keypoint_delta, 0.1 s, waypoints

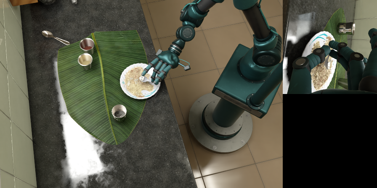R 92 1230 651, -52 42 -74, -40 -89 -23, 0, tips 0 -9 143, 35 77 146, 12 5 146, -12 5 146, -35 78 145. Camera 2195, 2 90 43, 100 -2 0

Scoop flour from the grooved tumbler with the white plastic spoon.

R469464485555567533550575522t500520488i500501499m500484492r500483491
